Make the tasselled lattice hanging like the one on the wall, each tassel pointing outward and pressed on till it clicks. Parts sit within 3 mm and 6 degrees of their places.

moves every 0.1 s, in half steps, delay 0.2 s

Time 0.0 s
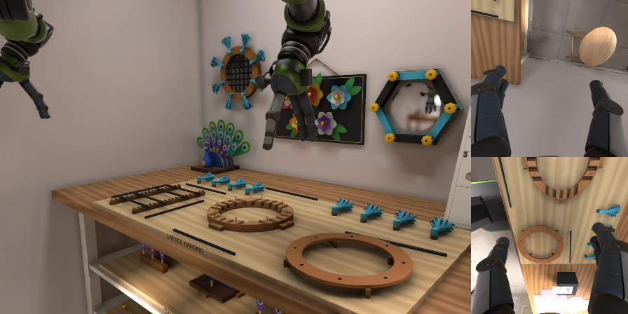C510 R526525435500600500565500576126t500425646i512574647m488574647e515443369 L355513498500600500435500424126t500575645i512426647m488426647e393454429

R500498496 L500498496
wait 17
Rt500501500i500499500m500499500 L501498498t500499500i500501500m500501500
R509502496503500499500t500509500i500491500m500491500 L510504499503502499500t500491500i500509500m500509500
R521506496508500498500t500512500i500488500m500488500 L521512500506502501500t500488500i500512500m500512500
R543516490514502496500t500511500i500489500m500489500 L543526497512504500500t500489500i500511500m500511500
R565524482517500494500t500510499i500490499m500490499 L568540493514506499500t500489500i500511500m500511500
R590534466521500491500t500511500i500489500m500489500 L597554484520508497500t500489500i500511500m500511500
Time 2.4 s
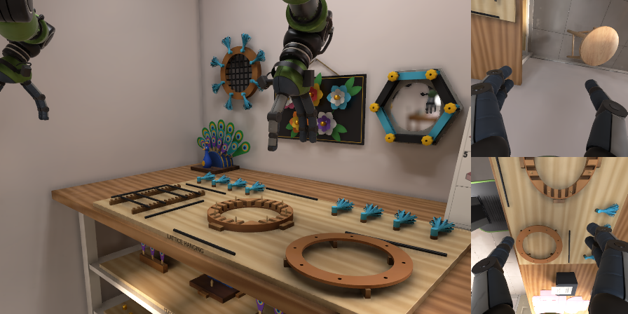C510 R528526436501600502565498576111t500435646i512563647m488563647e515444368 L356514499500600501435501424112t500565646i512436647m488436647e394454429

R613538451525498489500t500511500i500489500m500489500 L618564470523508497500t500489500i500511500m500511500
R624540432527498485500t500512500i500488500m500488500 L633568456522506494500t500489500i500511500m500511500
R627536414525496484500t500511497i500489496m500489496 L639564441521504491500t500489497i500511496m500511496
R621532396521494484500t500511492i500489491m500489491 L639558425519502490500t500489493i500511492m500511492
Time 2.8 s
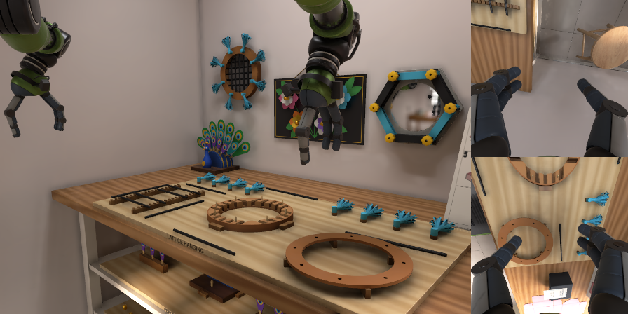C510 R543531431505599514564486575086t500448646i512551647m488551647e519450361 L372523497501599512432509427086t500552646i512449647m488449647e400461420

R610526383516494484500t500513485i500487485m500487485 L637552412519502488500t500488486i500513485m500513485
R595520372511494485500t500512487i500489488m500489488 L629544398514502487500t500488486i500512487m500512487
R582516363505494487500t500511491i500489492m500489492 L621536387511500485500t500489491i500511492m500511492
R568512357501494489500t500510496i500490497m500490497 L612526375506498485500t500489496i500510497m500510497
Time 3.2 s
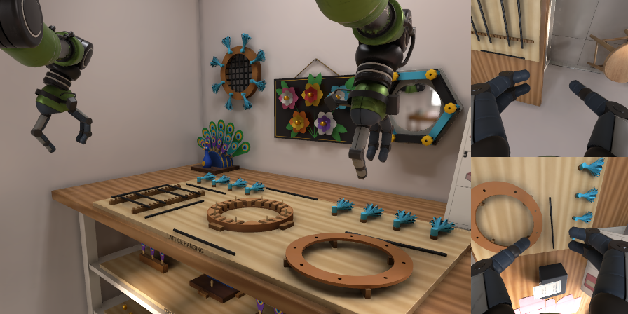C510 R563536415512596525560472575053t500464635i512534635m488534635e521460344 L394533486506597522432521430054t500537636i512466636m488466636e409470402

R552508355499494490500t500510499i500489499m500489499 L604520366503496486500t500490499i500512499m500512499
R534504367497494494500t500502500i500499500m500499500 L590510358499496486500t500496500i500502500m500502500
R519500386495496497500t500507497i500495498m500495498 L576504357496496486500t500494498i500504499m500504499
R506498416494498499500t500505500i500495500m500495500 L559496368494496490500t500496500i500503500m500503500
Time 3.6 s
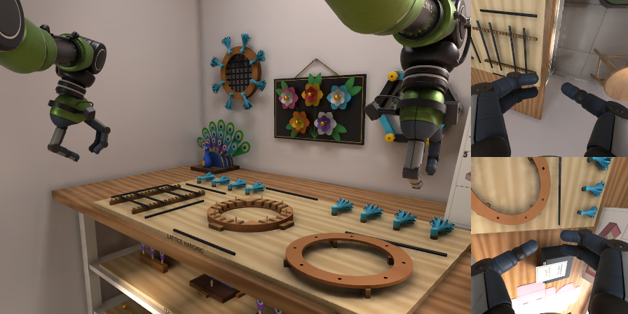C510 R574538393517595527556468577028t500476629i512522630m488522630e518467329 L413537466513596526434528430029t500524630i512478631m488478631e412474380

R500498443i500495500m500495500 L544494387493498492500t500495500i500505500m500505500
R499500469496500500500t500501501i500499501m500499501 L528494415492498493500t500499500i500501500m500501500
R499500486497500501500t500506497i500495498m500495498 L516496440493498496500t500492496i500506498m500506498
Rt500500501i500500501m500500501 L505496466t500498500i500502500m500502500
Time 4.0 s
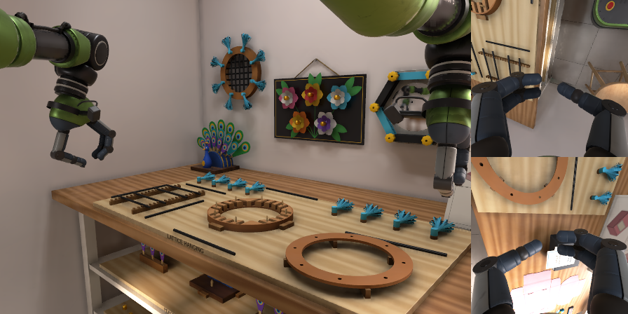C510 R575538379517595525555469578020t500481629i512518630m488518630e514471320 L423537445517595524437530428021t500519629i512482630m488482630e409473361

Rt500504498i500497499m500497499 Lt500496498i500503499m500503499
Rt500499502i500501501m500501501 L499498493t500502502i500499501m500499501
Rt500499501
hold
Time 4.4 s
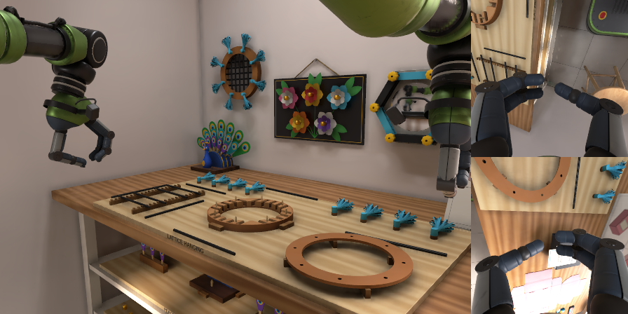C510 R576539378517596524555470578014t500484628i512516630m488516630e514471319 L424537440518596522438529427014t500515628i512484630m488484630e408472356

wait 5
R498498496 B502502499
B509510497
R498498499 B518520495
B527530492
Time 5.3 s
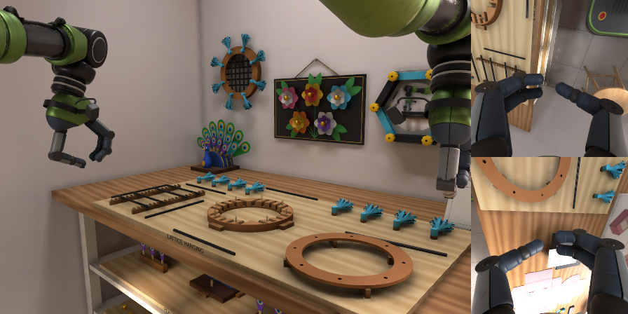C510 R576538378517596524555470578017t500482629i512517630m488517630e513471319 L424536440518596522438529427017t500517629i512483630m488483630e408472356

B534537489
B540543488
B542545488
B542545487
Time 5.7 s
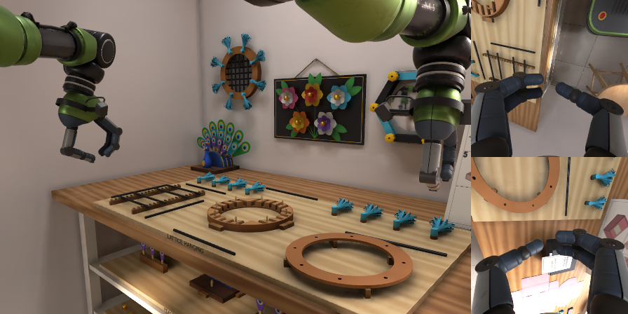C510 R575538390517595524556470577017t500482629i512517630m488517630e511471333 L425536455519596522436529429017t500517629i512483630m488483630e407472372

B539542488
B534537489
B526529492
B518520494
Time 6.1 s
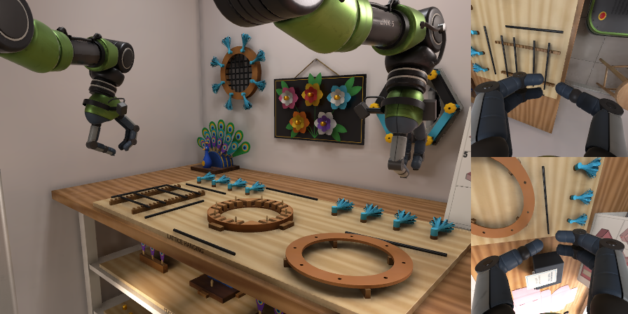C510 R574538413518596523559471575017t500482629i512517630m488517630e509471357 L427537483520596521434528431017t500517629i512483630m488483630e405472400

B509510497
hold
hold
hold
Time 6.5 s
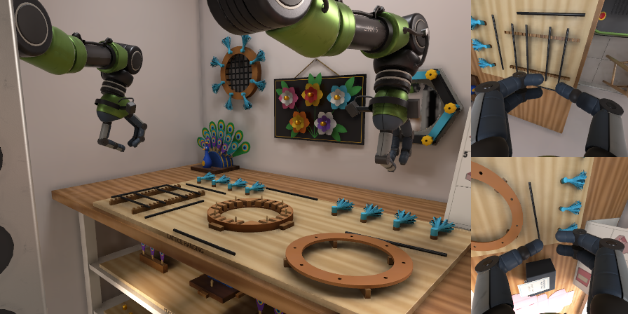C510 R574538423519596522561471574017t500482629i512517630m488517630e507471368 L428537496520596520432528432017t500517629i512483630m488483630e405472412

hold
hold
hold
hold
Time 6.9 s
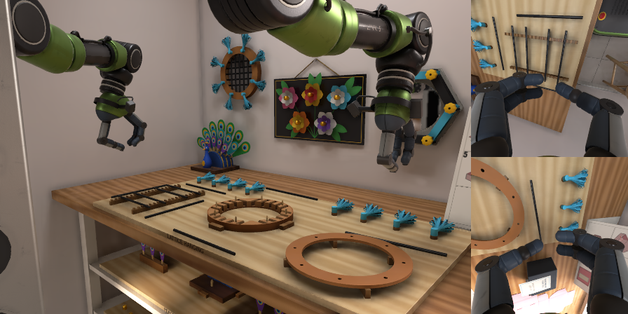C510 R574538421519595523561470574017t500482629i512517630m488517630e508471368 L429536494520596521432529432017t500517629i512483630m488483630e405472412

hold
hold
hold
hold
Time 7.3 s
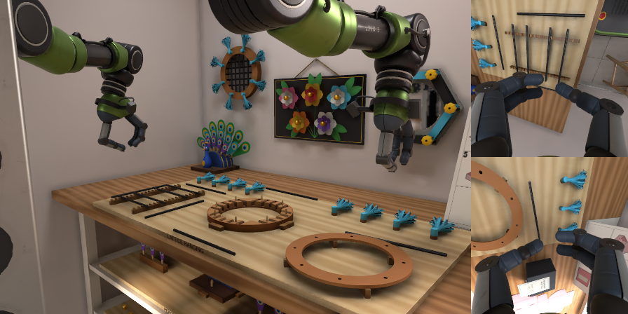C510 R574538422519596523561471574017t500482629i512517630m488517630e508471368 L429537495520596520432529432017t500517629i512483630m488483630e405472413

hold
hold
R498504499 L498504499
R498516499e500518500 L498516499e500518500
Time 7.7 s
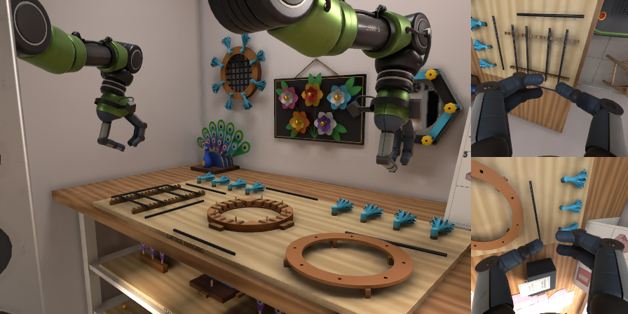C510 R574538422519596523561470574017t500482629i512517630m488517630e508471368 L429537495520596521432529432017t500517629i512483630m488483630e405472413

R498534496e500536500 L499534497e500536500
R499552497e502550501 L499552497e500552500
R498566499e502556501 L498566499e499556502
R500564500e502556501 L498566499e502556501
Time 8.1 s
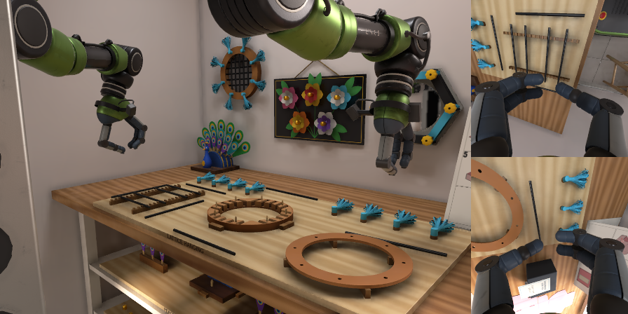C510 R574541422519596523561470574017t500482629i512517630m488517630e508473368 L429539495520596521432529432017t500517629i512483630m488483630e405474413

R498562499e502556501 L498562499e502556501
R498554499e502556501 L498554499e500556500
R498554499e500556500 L498554499e500556500
R498552499e502556501 L498554499e500556500
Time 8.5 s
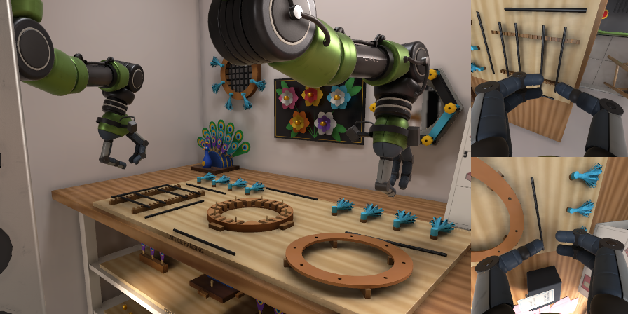C510 R574551422519596523561471574017t500482629i512517630m488517630e508482368 L429549495520596520432529432017t500517629i512483630m488483630e405483413

R498552499e502556501 L498552499e500556500
R500544500e500556500 L500544500e500556500
R501528498e500544500 L500528500e500544500
hold
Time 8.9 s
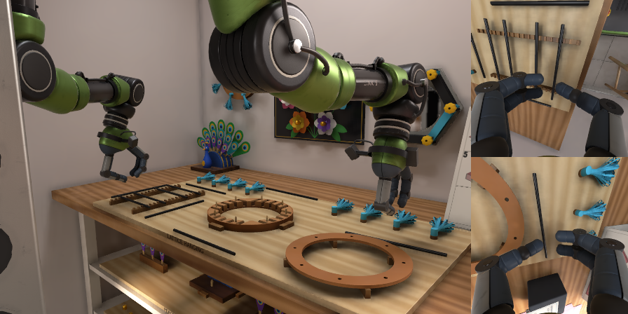C510 R574560422519596523561471574017t500482629i512517630m488517630e508491368 L428558495520596520432529432017t500517629i512483630m488483630e405492413

hold
hold
hold
R498500499
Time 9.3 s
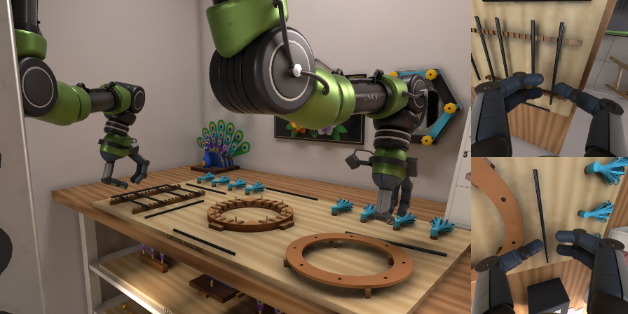C510 R574564422519596523561470574017t500482629i512517630m488517630e508496368 L429562495520596521432529432017t500517629i512483630m488483630e405498413

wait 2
R498500499
hold
R502502497499500502500 L498504499
R512516491494500506500 L500516500499500502500
R525530484489500507500 L501530503495500504500
R531538481487502511500 L502538504
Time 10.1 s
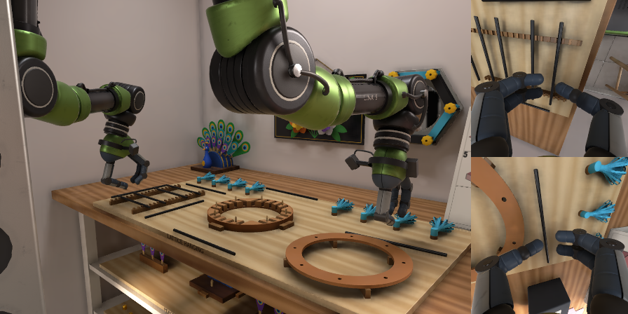C510 R574564421518596523561471574017t500482629i512517630m488517630e508496368 L429562495520596520432529432017t500517629i512483630m488483630e405498413

R529540482486502513500 L502540504495500504500
R520538489486500513500 L502538501495500504500
R510536494487500511500 L502536501495500504500
R504532498488500509500 L500532500495500504500
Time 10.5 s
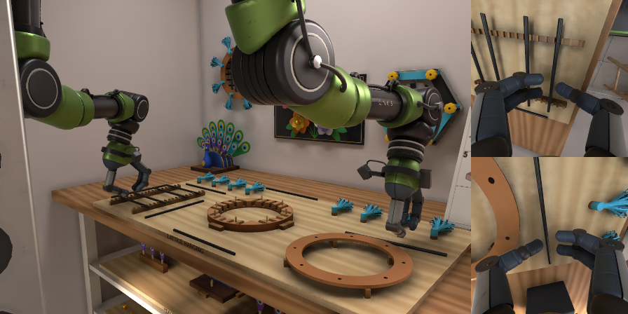C510 R579570419512598516563480575017t500482629i512517630m488517630e515494372 L429568496518597518432525431017t500517629i512483630m488483630e406498415

R500526500489500507500 L498528499
R498520499 L498520499498500503500
R498514499494500503500 L500514500
hold
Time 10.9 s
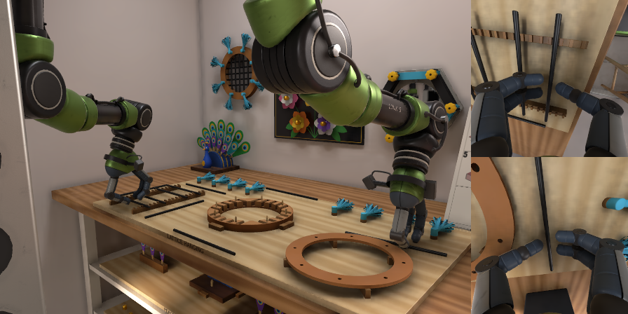C510 R580576418507599509564489576017t500482629i512517630m488517630e521490377 L429574496516598516431522431017t500517629i512483630m488483630e407499418

hold
hold
hold
Rt500499502
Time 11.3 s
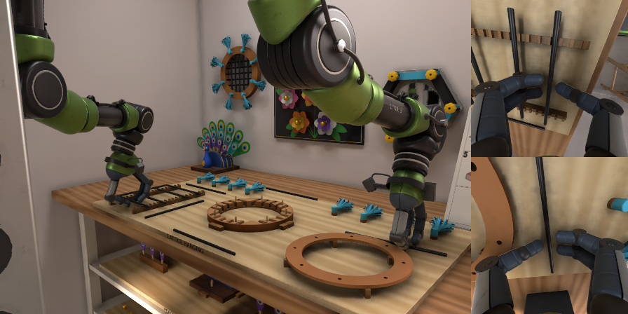C510 R580576418506600506564491577016t500483628i512517630m488517630e524489379 L429575496515598515431521431017t500517629i512483630m488483630e407499419

hold
Rt500498502
Rt500498502
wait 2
Rt500503501i500495500m500495500 L498500499t500495500i500505500m500505500
R497504501t500504501 L497500501
Ri500495500m500495500 Lt500495500i500505500m500505500
Rt500504501i500495500m500495500 Lt500495500i500505500m500505500
Rt500504501i500495500m500495500 Lt500495500i500505500m500505500
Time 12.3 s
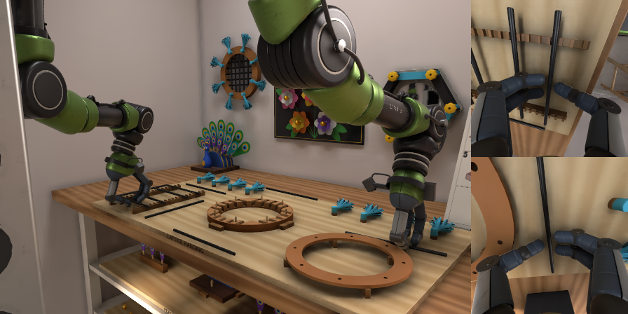C510 R580576418506600506564492577012t500484629i512514631m488514631e524489379 L429575496515598515431521431010t500514629i512487630m488487630e407499419

R501502503t500504501i500495500m500495500 Lt500497500i500505500m500505500
Rt500504501i500495500m500495500 Lt500499499i500501499m500501499
Rt500504500i500496500m500496500 Lt500496497i500502498m500502498
R500500500t500500501i500499500m500499500 Lt500494495i500503497m500503497
